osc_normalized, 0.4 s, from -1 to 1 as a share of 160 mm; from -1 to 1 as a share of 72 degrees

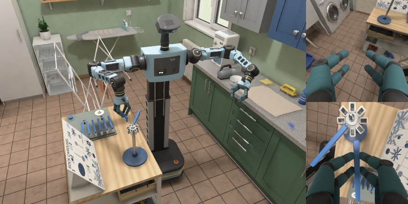R 410 -385 313, 11 3 -99, 34 -94 1, 5, tips 19 -11 129, 19 10 131, -19 11 131, -19 -11 131. L 477 368 330, 38 -66 -65, -87 -49 0, 34, tips 18 25 131, 19 -25 131, -19 -25 131, -19 25 131. Base. Camera 1506 -496 1155, -79 22 -57, 27 96 -1

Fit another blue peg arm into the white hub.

[0.055, 0.052, -0.028, 0.000, 0.000, 0.000, 1.00, 0.000, 0.000, 0.000, 0.000, 0.000, 0.000, 0.000, 0.000, 0.000, 0.000, 0.000, 0.000, 0.002, 0.005, -0.002, 0.000, 0.000, 0.000, 0.38, 0.000, 0.000, 0.000, 0.000, 0.000, 0.000, 0.000, 0.000, 0.000, 0.000, 0.000, 0.000, 0.000, 0.000, 0.000]
